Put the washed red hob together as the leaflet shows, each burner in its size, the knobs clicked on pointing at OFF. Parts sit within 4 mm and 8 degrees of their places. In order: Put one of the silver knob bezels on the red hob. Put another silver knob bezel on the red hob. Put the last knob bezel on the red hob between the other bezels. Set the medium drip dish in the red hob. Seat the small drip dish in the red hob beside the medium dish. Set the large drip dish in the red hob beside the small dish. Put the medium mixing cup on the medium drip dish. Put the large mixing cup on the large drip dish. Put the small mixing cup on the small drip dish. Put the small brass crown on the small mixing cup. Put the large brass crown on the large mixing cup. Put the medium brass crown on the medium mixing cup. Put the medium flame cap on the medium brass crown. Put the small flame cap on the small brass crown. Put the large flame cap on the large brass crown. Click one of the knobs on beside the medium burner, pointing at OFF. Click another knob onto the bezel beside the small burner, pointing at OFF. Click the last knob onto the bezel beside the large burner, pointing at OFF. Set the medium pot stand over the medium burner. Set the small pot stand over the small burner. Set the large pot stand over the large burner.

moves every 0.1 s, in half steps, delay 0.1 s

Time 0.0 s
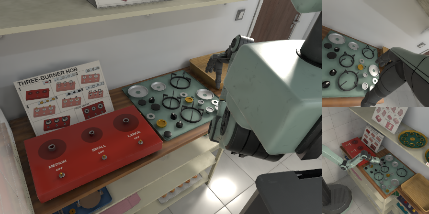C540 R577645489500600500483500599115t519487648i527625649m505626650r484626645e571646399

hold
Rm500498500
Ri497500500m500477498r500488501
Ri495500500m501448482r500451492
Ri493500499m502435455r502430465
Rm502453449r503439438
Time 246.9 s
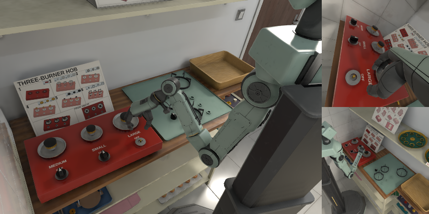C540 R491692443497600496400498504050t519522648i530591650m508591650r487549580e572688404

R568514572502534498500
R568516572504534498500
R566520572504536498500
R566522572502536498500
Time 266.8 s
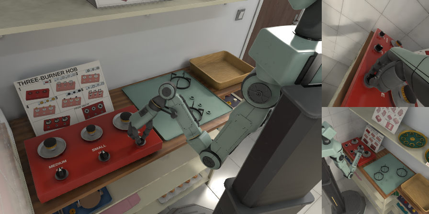C540 R493696428500600499409500458008t520543648i533568651m508571648r486552567e573688403

Rt502516494i496487495
Rt502519493i496486495m499493497
R500496502t503521492i496484494m499491496
Rt502517494i497488495m499493497
Rt501506498i499496498m500498499
R500498502t500499500i500501500m500501500
hold
Rt500499500i500501500m500501500
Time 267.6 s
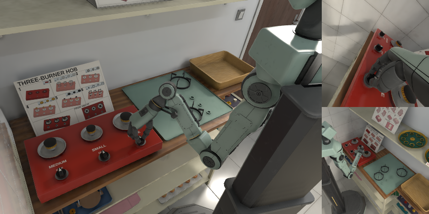C540 R493696428500600500409500458011t520541648i532570651m508572649r486552567e573688403

R500500500t500499500i500501500m500501500
Rt500497500i500503500m500503500
Rt500493500i499507499m500507500r500498504
Ri499509499r501497507
Ri499506499r501498509
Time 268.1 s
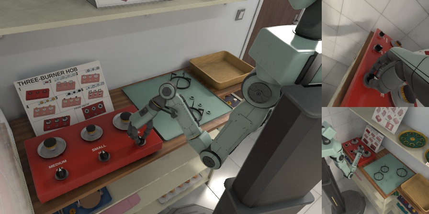C540 R493695428500600500409500458017t519538648i532573651m508576649r486551568e573688403

R500498500m500500501r500499507
R500484500t500500501r500500506
R500472500
R500480500r500500502
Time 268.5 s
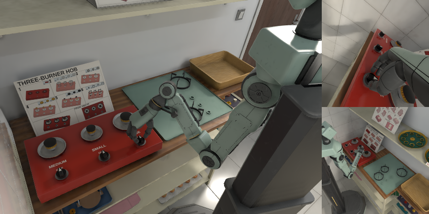C540 R493694428500600500409500458026t519534648i531579650m508579650r486549577e572688403

hold
hold
Rt500499500
Rt500491501i500512500m500505500r500500502
Rt499466501i500539497m500526500r499503518
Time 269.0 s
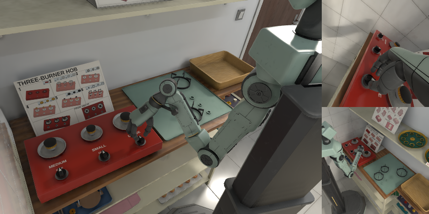C540 R493691428500600500409500458026t519534649i531579650m508579650r487549579e571688404

Rt500441490i499562485m499553491r497531548
Rt499436479i497556481m497565480r495581549
Rt500454476i496539479m497546481r497600523
Rt499478484r501569499
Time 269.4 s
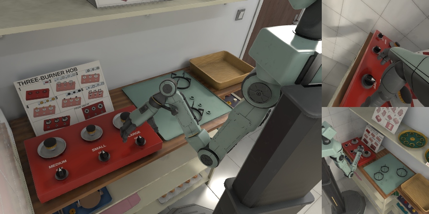C540 R493691428500600500409500458115t519469638i529643635m506639638r482600635e571688404

Rt501493492m499510492r502528491
Rm500506495r501513493
R502498502t501502500i500498502m500499502r500506499
R508488508500506500500t500506504i500494506m500492508r500499503
